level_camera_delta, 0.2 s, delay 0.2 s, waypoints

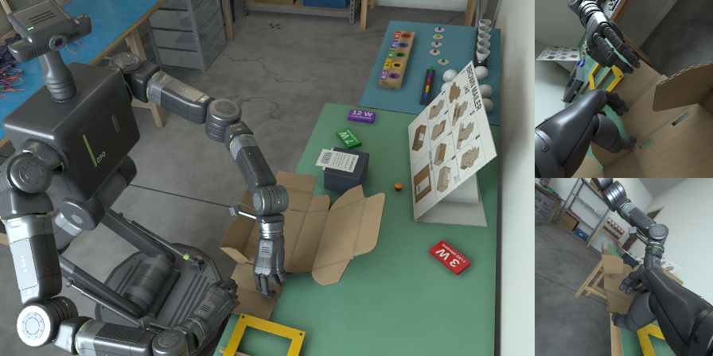R -191 991 572, 26 85 46, 42 -53 74, 45, tips 15 17 124, 24 77 126, 6 77 125, -10 40 66, -22 39 60. L -71 1004 633, 22 97 -5, 35 -3 94, 46, tips 15 -17 125, 24 -78 125, 7 -77 125, -10 -40 66, -21 -39 60. Base. Camera 1825, -6 70 71, 100 9 0

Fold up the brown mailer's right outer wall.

R505501516500500500501t500500500i500500500m500500500r500500500l500500500 L505501514500500500499t500500500i499501500r500500499l501501500 B501500500
